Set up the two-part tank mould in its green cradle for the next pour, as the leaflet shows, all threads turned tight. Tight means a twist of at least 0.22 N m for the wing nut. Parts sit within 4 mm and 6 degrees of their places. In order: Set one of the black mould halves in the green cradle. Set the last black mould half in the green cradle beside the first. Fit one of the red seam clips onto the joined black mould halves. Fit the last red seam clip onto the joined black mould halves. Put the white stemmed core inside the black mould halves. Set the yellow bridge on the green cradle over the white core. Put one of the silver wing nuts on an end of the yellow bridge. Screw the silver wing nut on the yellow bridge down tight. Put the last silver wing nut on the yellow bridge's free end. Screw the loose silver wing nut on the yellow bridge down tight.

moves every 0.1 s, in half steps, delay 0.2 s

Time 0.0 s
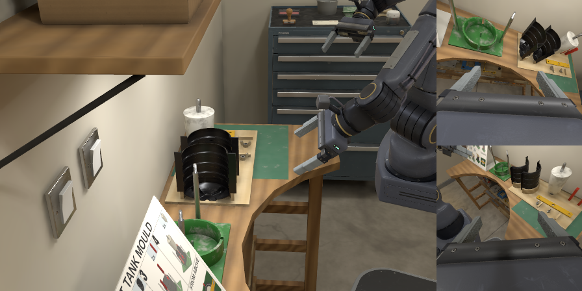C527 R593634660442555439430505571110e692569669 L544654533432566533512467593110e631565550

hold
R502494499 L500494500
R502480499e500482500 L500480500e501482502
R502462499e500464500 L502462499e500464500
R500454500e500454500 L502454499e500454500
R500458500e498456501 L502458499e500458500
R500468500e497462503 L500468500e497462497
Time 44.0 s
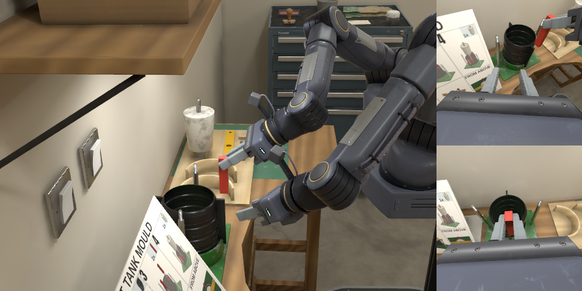C527 R498655521419558510512499599014e568596587 L512658480439557554566500575040e599575481

R501516502
R501516502
R501510502
R503506503
hold
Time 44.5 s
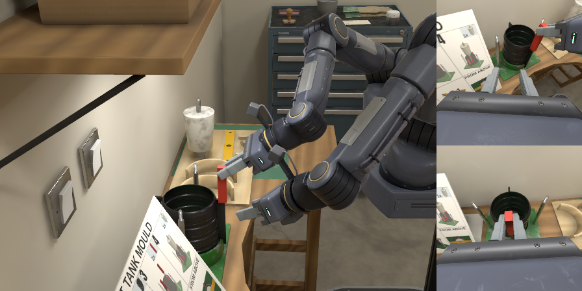C527 R498660520419557510512500599014e567599585 L512658480439557554566500575040e599575481

hold
hold
R503506501
R503516501
R501530502
R502542504
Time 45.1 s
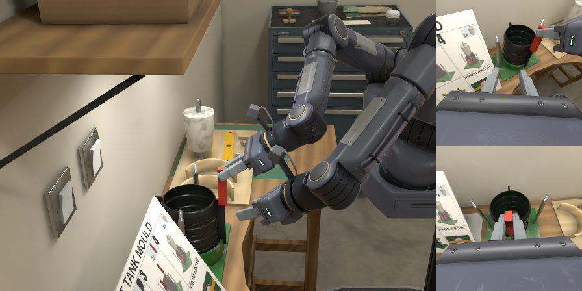C527 R498662520419558510512500599014e567600585 L512658480439557554566500575040e599575481

R502548504
R502548504
R503546501
R503538501
R501530502
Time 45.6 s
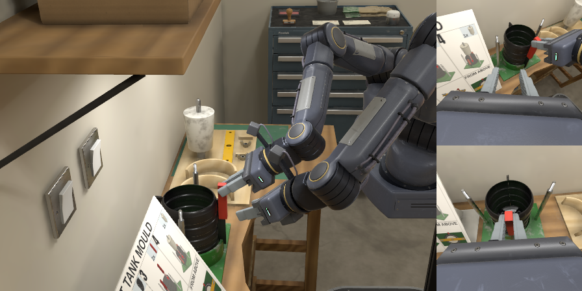C527 R498674521419557510512500599014e565606582 L512658480439557554566500575040e599575481

R502522504
R502512504
R501506502
hold
hold
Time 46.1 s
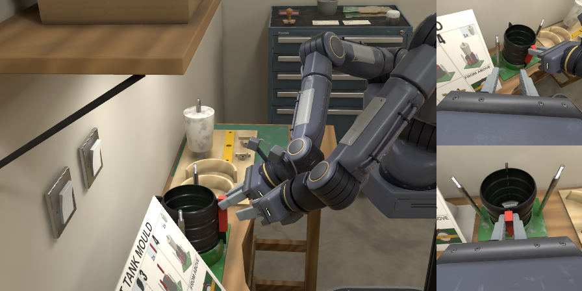C527 R498680521419557510512500599014e565609581 L512658480439557554566500575040e599575481

hold
R503502501499500498520
hold
hold
R503502501500500500500
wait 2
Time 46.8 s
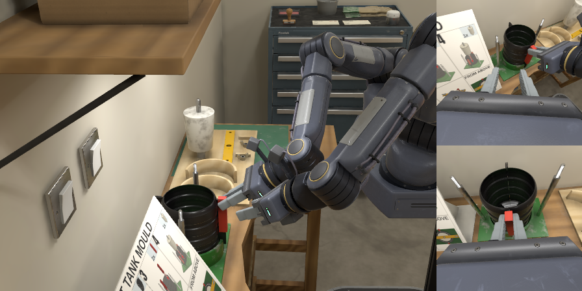C527 R498681520419558510512500599033e565610581 L512658480439557554566500575040e598575481

R502496504
hold
R508494503
R518486501
R534476507
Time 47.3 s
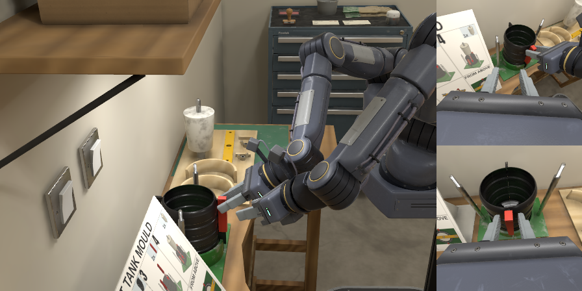C527 R498681521419558510512500599034e565609581 L512658480439557554566500575040e599575481

R548468521
R550470544500500500504
R539480570
R522494591
R511504602
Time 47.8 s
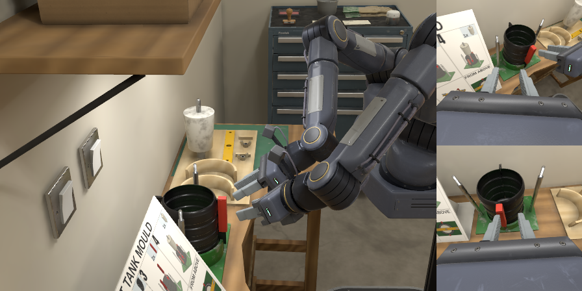C527 R509674531419557509511500599038e566597588 L512658480439557555566500575040e599575481

R506508609
R504508605
R503508608
R503510608
R504510609
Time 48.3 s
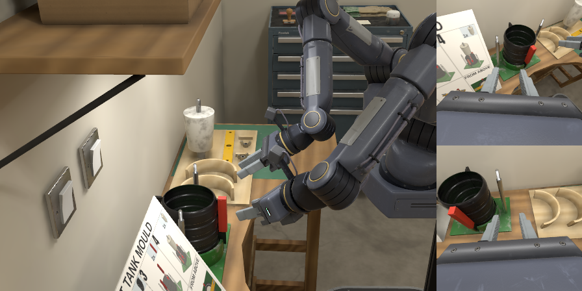C527 R510676556419558509511500599038e564586605 L512658480439557555566500575040e598575481

R505508607
R506508609
R506510609
R505508607
R504508605
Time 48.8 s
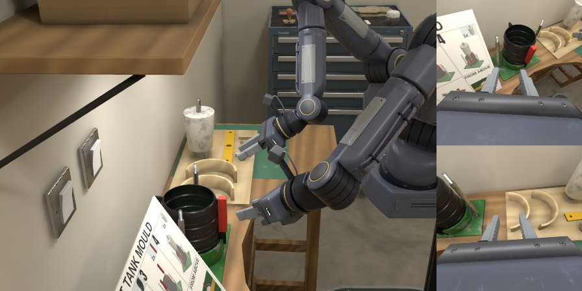C527 R511679588419558509511500599038e564580623 L512658480439557555566500575040e598575481

R505510607
R504510605501500502500
R504508605
R505508607
R505508607e518496571
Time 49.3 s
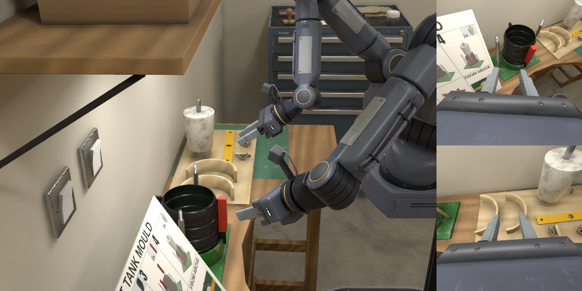C527 R512682614418557509511500599038e565578642 L512658480439557555566500575040e598575481

R503510608e522498571
R500510607e523502573
R496512606e525506572
R491514604
R486516604e531518580
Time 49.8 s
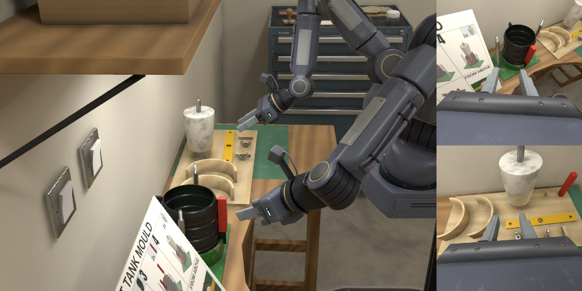C527 R512685645419557510511500599038e571578662 L512658480439557555566500575040e598575481

R480516600e534526588
R476520600e531532582
R470522596e530538579
R464524594e532546578
R461524591e528552571
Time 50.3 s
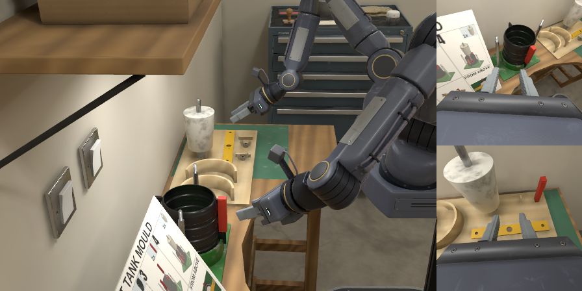C527 R506690669419557510511500599038e579585683 L512658480439557554566500575040e598575481

R459528586e519554559
R453530573
R451532554e495556533
R458528534e494550527
R471518519e491536515
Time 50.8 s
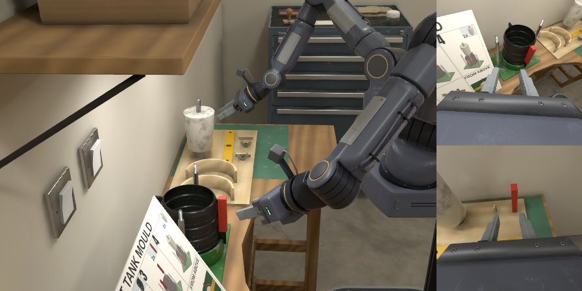C527 R493698690419557509511500599038e583600698 L512658480439557554566500575040e598575481

R485508506e490516502
Re493506499
R501500497
hold
hold
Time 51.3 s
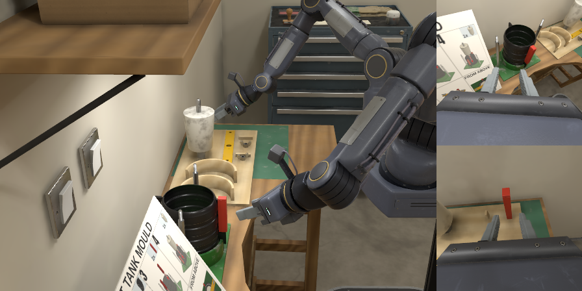C527 R489701692419557510511500599038e582605700 L512658480439557554566500575040e598575481

hold
R494504501
R484510503500498500500
R473518503
R467524504
R465524504
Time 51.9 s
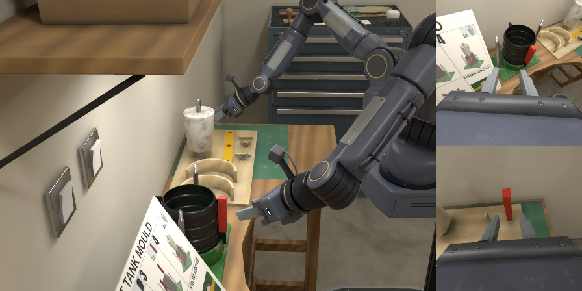C527 R484705693419557509511500599038e579608700 L512658480439557554566500575040e598575481

R471520504
R481514502
R492506501
hold
R500498500
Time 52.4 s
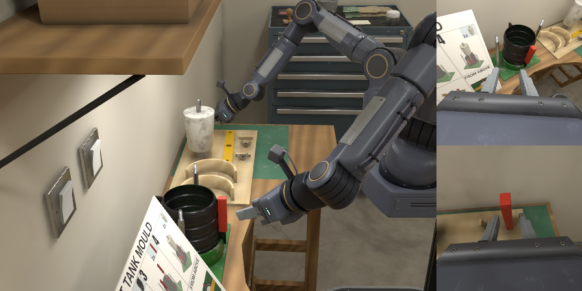C527 R479709693419557509511500599038e575614699 L512658480439557554566500575040e598575481

R500498500500500500462
hold
hold
hold
hold
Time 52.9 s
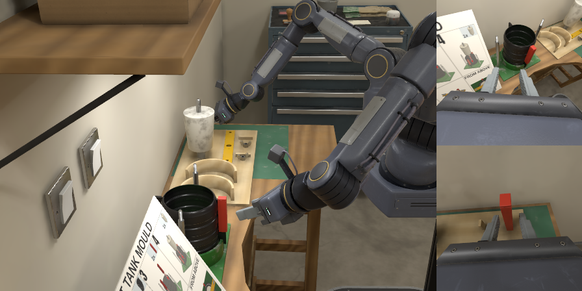C527 R478709693419557509511500599034e574614699 L512658480439557554566500575040e598575481

hold
hold
hold
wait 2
R503488501
R502474499
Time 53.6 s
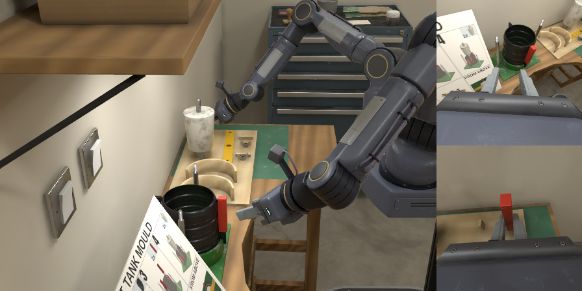C527 R478709693419557509510500599014e574614699 L512658480439557554566500575040e598575481

R507454497e509460490
R519442488500496500500e519446489 L503498501
R537438475500490500500e536442497 L502496514500504500500
R555446461500486500500e548448505 L504494533500508500500
R571450447498482501500e559454511 L504492559500514500500
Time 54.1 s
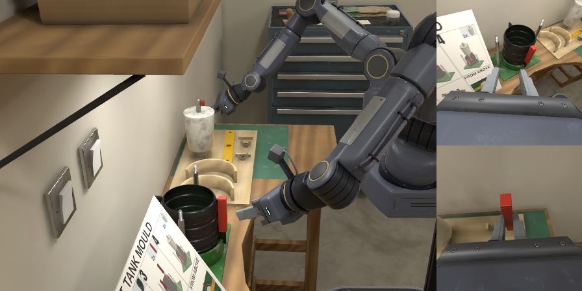C527 R484696690418557505506499600014e579603697 L512658482440557556568500574040e598575482

R578456438498478501500e565460513 L506490580500518500500
R575460432500472500500e565468513 L507488591500522500500
R567462427500468500500e561478515 L506486593500522500500
R558464423500464500500 L505486596500522500500
R546468421500464500500 L506488593500522500500
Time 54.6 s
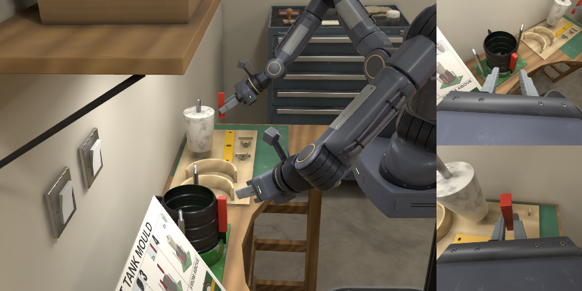C527 R501686674419557488486500599014e596593700 L513655502449557564579500562040e598571486

R534472422498464501500 L508488593500522500500
R526474423498462501500 L506488595500522500500
R519478428500462500500 L506488595500522500500
R515480430500462500500 L508488593500524500500
R513480429498462501500 L507488591500522500500
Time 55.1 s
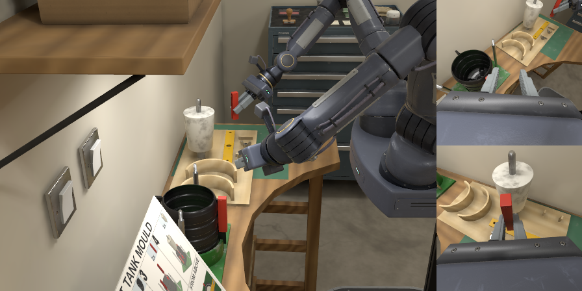C527 R510678651429558459450499587014e606597706 L514652530465558574591500542040e596569490

R512480432498464501500 L507486591501522502500
R514482431500462500500 L508486595503522501500
R514482431500462500500 L507488591502522499500
R514482431500464500500 L507488591500522500500
R515480428500464500500 L508486593500522500500
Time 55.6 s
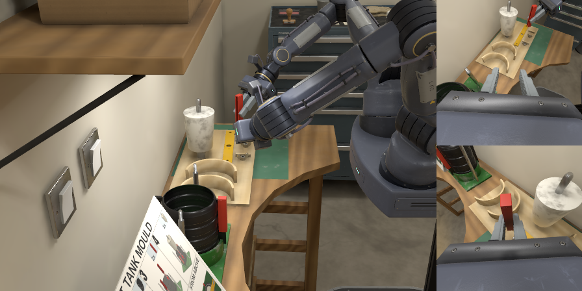C527 R513674633447558438424500564014e604611712 L515649555482557580597500523040e589570493

R514480431500464500500 L509488590500522500500
R514480433498462501500 L507488591500522500500
R514482433498462501500 L507486591501522502500e452518521
R515482435500464500500 L508486588501522502500
R515482435500466500500e442524477 L507488586500522500500
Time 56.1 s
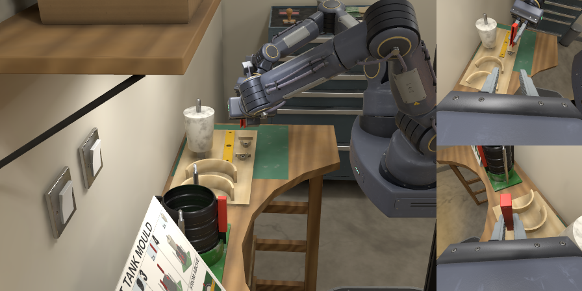C527 R516669615472557423406500534014e592620711 L517646580499557582600500502040e578573498

R514482442500468500500e447524477 L507490577500520500500
R511486454500474500500e457524482 L507492560500514500500
R507490471500484500500e472512486 L504494533500508500500
R506494484 L505496515
R505498496500498500500
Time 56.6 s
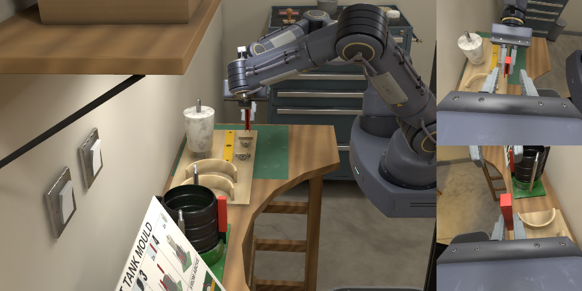C527 R518666603490557419401500513014e580625705 L518645596510558581599499488040e569576506

hold
L501498497
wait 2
R501498497 L501498497
L502498495
R501498497
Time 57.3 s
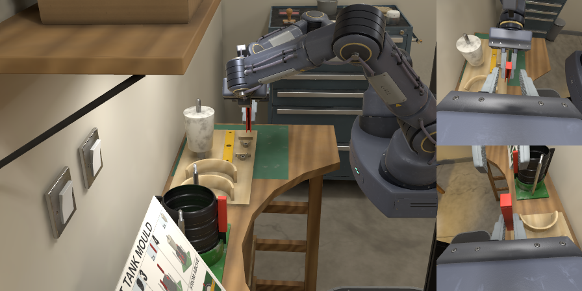C527 R519666603490557419401500512014e580625705 L518644596510558581599500488040e568576506

hold
hold
L502502506
L503508512
L505516522
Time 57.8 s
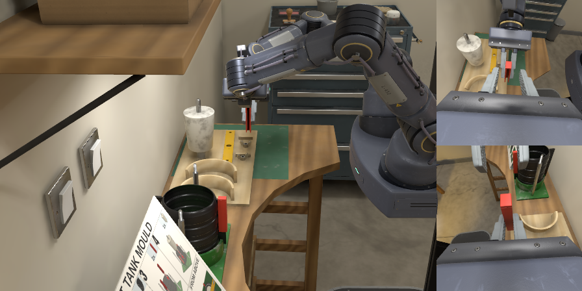C527 R518666602490557419401500512014e579625705 L518645597510558581599500488040e568576506

L506520530
L506522534
L506524534
L505520531
L505514522
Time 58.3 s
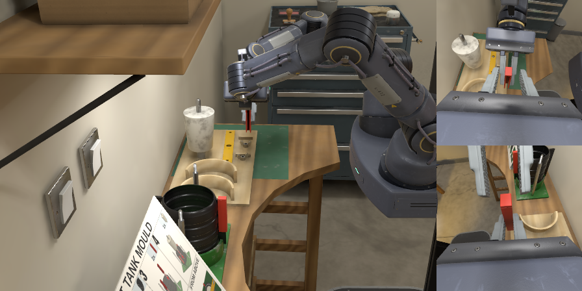C527 R518666602490557419401500512014e579625705 L519650604510558581599499488040e563579510

L504510514
L503504507
hold
hold
L502500499500500500460
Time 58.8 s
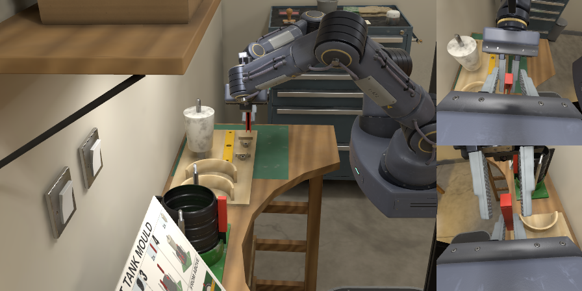C527 R518666602490557419401500512014e579625705 L519653608510558581599499488040e561580512

hold
hold
hold
hold
hold
L504498498
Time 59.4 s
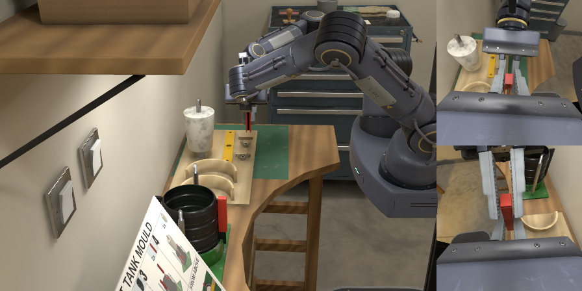C527 R518666602491557419401500512014e579625705 L519653608510558581599499488014e561580512

hold
hold
hold
R502500499500500500526
hold
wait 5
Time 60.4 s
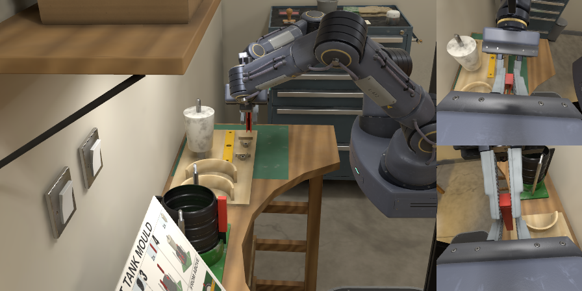C527 R518666602490557419401500512040e579625705 L519653608510558581599499488014e561580512

hold
R502494504
R504486514
R505478531501504502500
R505470548501508502500
R503466553500514500500e549480522 L500496491500498500500
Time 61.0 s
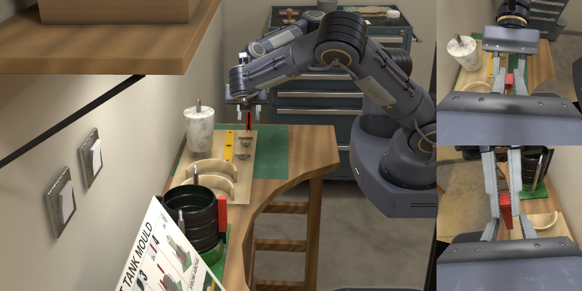C527 R519663606489558419401500513040e582623706 L519653608510558581599499488014e561580512

R498472551500524500500e553476521 L495494478500492500500
R495480544500532500505e552468514 L488490457500484500500
R494486535500534500500 L481486432501474502500
R493490529500534500500 L477482416501468502500
R490494528500536500500 L473480407500464500500
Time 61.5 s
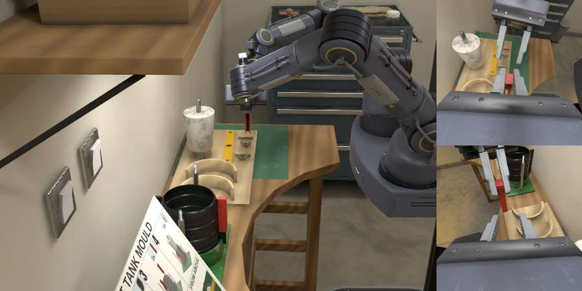C527 R518657618474558423405500532040e596615711 L517652602503558582600499496014e566577506

R491498526500536500500 L473480407499464498500
R491498524500536500500 L469480404500464500500
R492498521500536500500 L471482408498464501500
R492500523500536500500 L472486414498464501500
R494500522500534500500 L474488424500464500500
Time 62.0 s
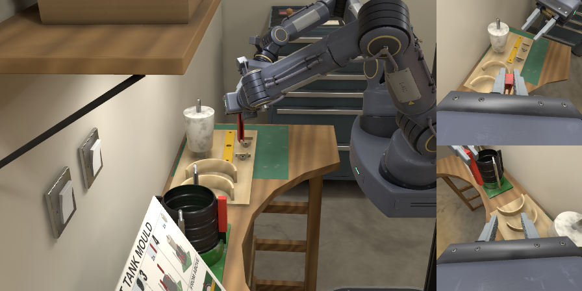C527 R515656626447558437424500565045e606598707 L508646574473558577594500533014e583570498

R494500522500536500500 L472492431500464500500
R494500520500536500500 L472496440500464500500
R492500523500536500500 L472498447500462500500
R492500523501534502500e492432421 L472500451500462500500
R494500522501532502500e489448430 L473502457501464502500
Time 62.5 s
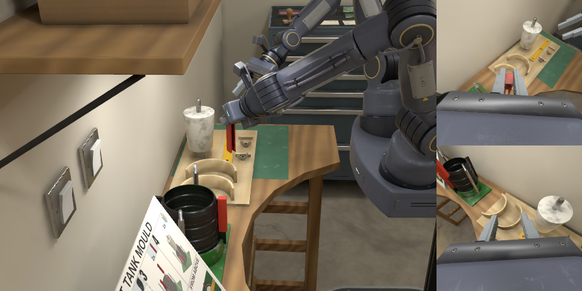C527 R513657631431557456446501584045e607576690 L501645558451558565580499560014e591567497

R498498520502528499500e492464447 L473504462501464502500
R500498515502518499500e495478467 L473504464500464500500
R501500508500510500500e496488480 L473504464500464500500
R502500504e497496493 L475506467498464501500
Re499500498 L477508466498464501500
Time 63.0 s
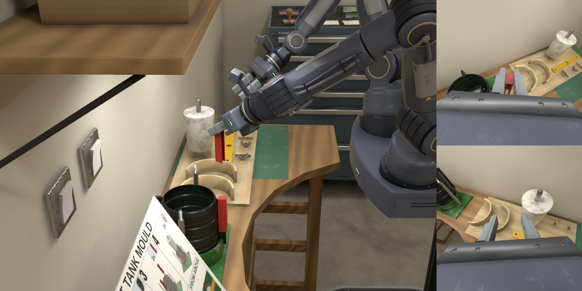C527 R511657636422557474468500595045e605567678 L492646546430557543552499585014e592567496

L477506466500464500500e483516486
L477506466500464500500e480512494
L476506471501466502500e475512498
L482504477501472502500e478512499
L489502485500482500500
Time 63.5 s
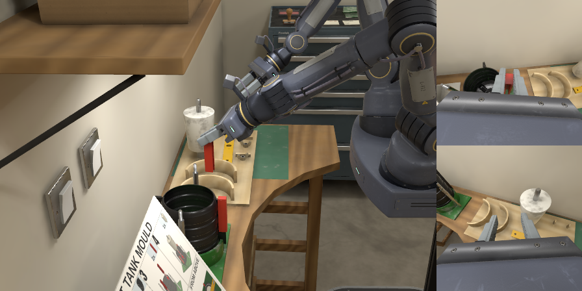C527 R511657637422557474468500595045e605567677 L485649537420558517521500598014e587570494

L495500489500488500500
hold
hold
hold
hold
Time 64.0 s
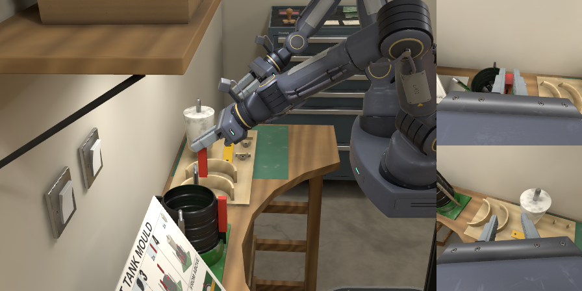C527 R511657636422557474468500595045e605567677 L483649535419557510511500599014e585571494

hold
L503498503
hold
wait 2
L492500497
L482502495
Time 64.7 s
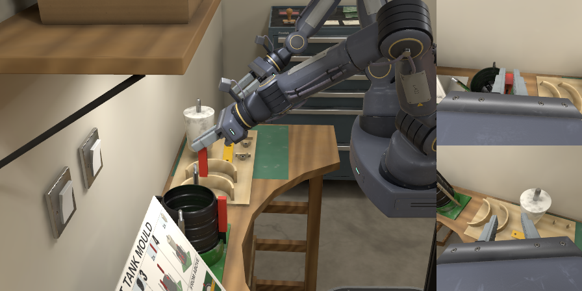C527 R511657636422557474468500595045e605567677 L483649535419557510512500599014e585571494

L467502490
L453502483
L446504480
L441504480
L441502480
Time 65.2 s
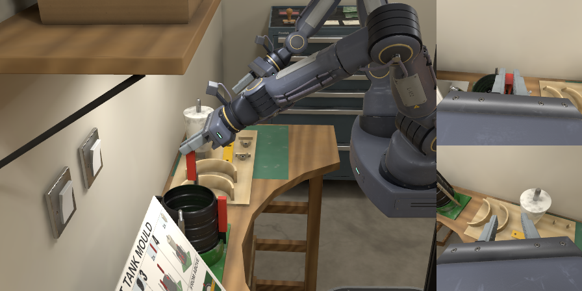C527 R511657636422557474468500595045e605567677 L471650531419558510512499599014e579575494

L441502480
L445506483
L449508483
L462512488
L479516492
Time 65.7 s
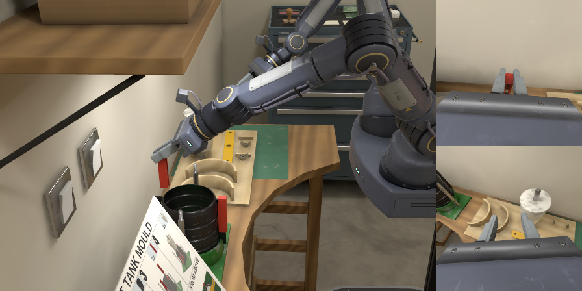C527 R511657636422557474468500595045e605567677 L456653527419558510512499599014e569580498

L491518495
L499518498
L502516499
L502514499
L503510501
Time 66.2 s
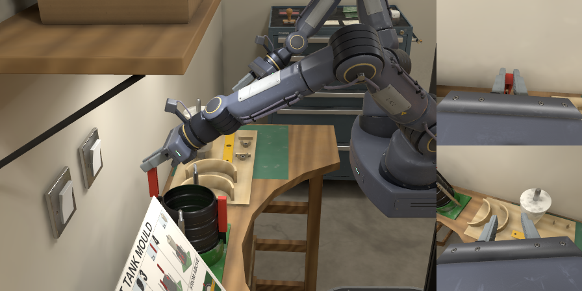C527 R511657636422557474468500595045e606567677 L454658526419557510512500599014e565584497

L503506501
hold
hold
hold
L503506501
L503516501
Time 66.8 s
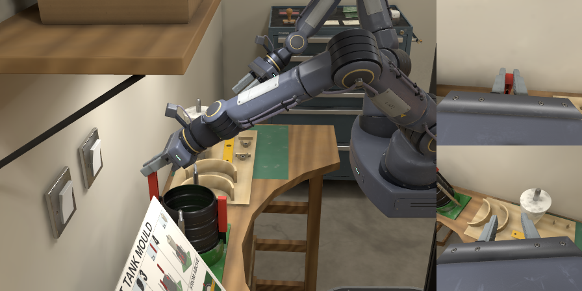C527 R511657636422557474468500595045e606567677 L454659526419557510512500599014e564585496

L504532500
L504542500
L502548499
L502550499
L503546501
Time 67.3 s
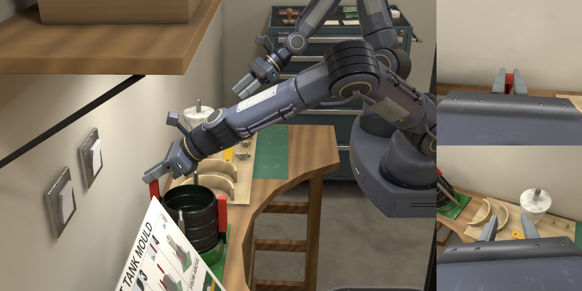C527 R511657636422557474468500595045e606567677 L454667526419558510512500599014e561593491

L504538500
L504528500
L504522500
L503512501
L502508499
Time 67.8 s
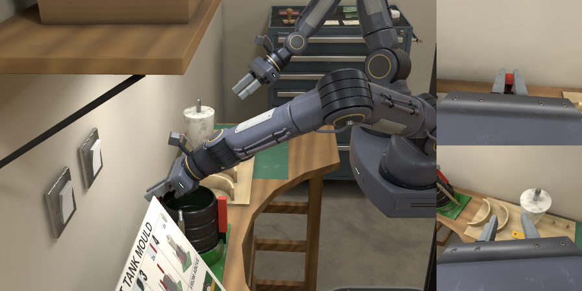C527 R511657636422557474468500595045e606567677 L454678526419557510512500599014e559602486

hold
hold
L503500501499500498520
hold
L503500501500500500500
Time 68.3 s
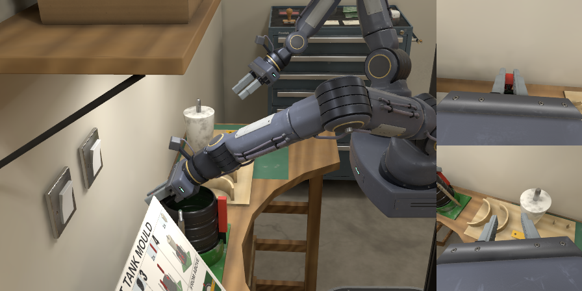C527 R511657636422557474468500595045e606567677 L454679526419558510512500599014e558603486

hold
hold
L502496499
L502494499
L508486499
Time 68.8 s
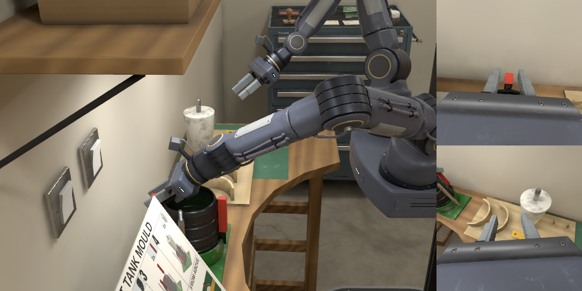C527 R511657636422557474468500595045e606567677 L454680526419558510512500599034e558603486

L517474499
L529456496
L541440493
L554432488
L564434481
